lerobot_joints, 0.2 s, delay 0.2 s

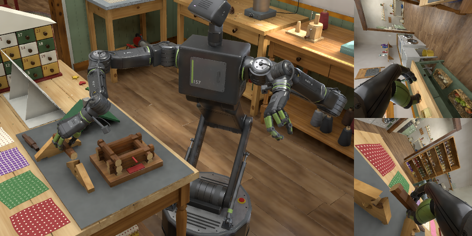R joints 95 47 -102 84 40 -81 65, 617 -396 138, -1 -44 -90, 89 -42 20, 21, tips 15 28 124, 24 64 125, 7 64 125, -10 41 57, -22 41 52. L joints 59 74 -23 128 58 -93 -9, 443 395 310, 35 61 -71, -86 50 0, 35, tips 15 -22 124, 24 -72 126, 6 -72 125, -10 -40 66, -21 -39 59. Torso joints 369. Base. Camera 1560 492 1049, -77 -34 -54, -40 92 0
{"right_j1.pos": 94.7, "right_j2.pos": 46.7, "right_j3.pos": -102.3, "right_j4.pos": 83.9, "right_j5.pos": 40.4, "right_j6.pos": -80.9, "right_j7.pos": 64.7, "right_grip.pos": 21, "right_thumb_x.pos": 14.7, "right_thumb_y.pos": 28.4, "right_thumb_z.pos": 124.0, "right_index_x.pos": 24.2, "right_index_y.pos": 63.6, "right_index_z.pos": 125.5, "right_middle_x.pos": 6.9, "right_middle_y.pos": 64.3, "right_middle_z.pos": 124.7, "right_ring_x.pos": -9.9, "right_ring_y.pos": 41.3, "right_ring_z.pos": 56.8, "right_little_x.pos": -21.6, "right_little_y.pos": 40.9, "right_little_z.pos": 52.0, "left_j1.pos": 58.9, "left_j2.pos": 73.6, "left_j3.pos": -23.1, "left_j4.pos": 127.8, "left_j5.pos": 57.7, "left_j6.pos": -93.0, "left_j7.pos": -8.8, "left_grip.pos": 37, "left_thumb_x.pos": 14.8, "left_thumb_y.pos": -21.9, "left_thumb_z.pos": 124.2, "left_index_x.pos": 23.5, "left_index_y.pos": -71.6, "left_index_z.pos": 125.5, "left_middle_x.pos": 6.4, "left_middle_y.pos": -72.4, "left_middle_z.pos": 125.0, "left_ring_x.pos": -10.0, "left_ring_y.pos": -40.2, "left_ring_z.pos": 66.1, "left_little_x.pos": -21.0, "left_little_y.pos": -39.2, "left_little_z.pos": 59.4, "t1.pos": 368.9, "forward.pos": 0.0, "left.pos": 0.0, "turn_left.pos": 0.0}

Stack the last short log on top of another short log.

{"right_j1.pos": 99.0, "right_j2.pos": 45.3, "right_j3.pos": -103.1, "right_j4.pos": 101.1, "right_j5.pos": 44.1, "right_j6.pos": -96.5, "right_j7.pos": 75.7, "right_grip.pos": 6, "right_thumb_x.pos": 18.8, "right_thumb_y.pos": 55.4, "right_thumb_z.pos": 115.0, "right_index_x.pos": 21.9, "right_index_y.pos": 50.5, "right_index_z.pos": 120.9, "right_middle_x.pos": 6.0, "right_middle_y.pos": 53.5, "right_middle_z.pos": 120.1, "right_ring_x.pos": -10.3, "right_ring_y.pos": 42.6, "right_ring_z.pos": 55.7, "right_little_x.pos": -21.3, "right_little_y.pos": 41.3, "right_little_z.pos": 51.1, "left_j1.pos": 59.3, "left_j2.pos": 73.3, "left_j3.pos": -23.1, "left_j4.pos": 127.5, "left_j5.pos": 57.8, "left_j6.pos": -93.5, "left_j7.pos": -9.0, "left_grip.pos": 36, "left_thumb_x.pos": 15.0, "left_thumb_y.pos": -21.5, "left_thumb_z.pos": 124.3, "left_index_x.pos": 23.5, "left_index_y.pos": -71.5, "left_index_z.pos": 125.5, "left_middle_x.pos": 6.9, "left_middle_y.pos": -73.0, "left_middle_z.pos": 125.1, "left_ring_x.pos": -10.0, "left_ring_y.pos": -40.2, "left_ring_z.pos": 66.2, "left_little_x.pos": -20.6, "left_little_y.pos": -39.0, "left_little_z.pos": 59.6, "t1.pos": 366.9, "forward.pos": 0.0, "left.pos": 0.0, "turn_left.pos": 0.0}
